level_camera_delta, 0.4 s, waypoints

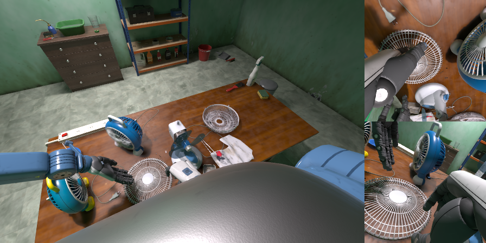R -51 803 267, -32 94 6, -56 -24 79, 35, tips 21 28 176, 21 105 178, 9 62 105, -14 57 93, -30 55 85. L -261 675 360, 71 24 66, 6 -96 28, 42, tips 79 -148 106, 38 -204 138, 6 -218 145, -25 -206 138, -56 -174 121. Camera 918, 0 77 64, 100 0 0

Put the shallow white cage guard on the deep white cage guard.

R502513505492519488501t500500500i499499500m500500500r500500500l500500500 L489511495502520511499t499500500i500500500m500501500r500500500l500500500
